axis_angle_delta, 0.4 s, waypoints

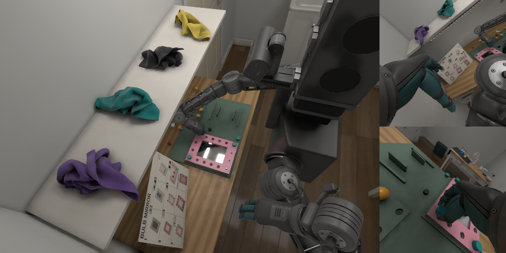R 483 -98 73, 1 0 -100, -99 -17 -1, 17, tips 15 30 124, 24 62 125, 6 62 125, -10 43 56. L 72 374 574, 0 0 -100, -100 0 0, 96, tips 15 12 123, 21 -106 124, 4 -106 125, -13 -107 122. Base. Camera 159 537 1250, 28 -47 -84, -93 -36 -11

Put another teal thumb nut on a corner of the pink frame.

right position: 0.1 0.0 -0.9; gripper: 0.3; thumb: 0.1 1.3 -0.3; index: -0.1 -0.6 -0.2; middle: 0.0 -0.6 -0.2; ring: 0.0 0.0 0.0
left position: 0.0 0.0 0.0
